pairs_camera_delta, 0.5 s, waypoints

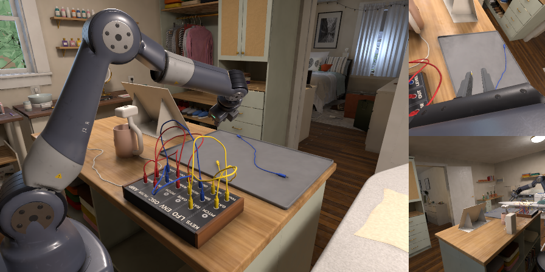R 57 -55 903, -11 38 92, 71 -61 34, 23. Base. Camera 470, -1 -94 -34

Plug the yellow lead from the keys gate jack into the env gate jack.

position x=-2 y=+106 z=+91 rotation rx=-1.8 ry=+15.0 rz=+33.1 | base forward=+0 left=+0 turn_left=+0.0
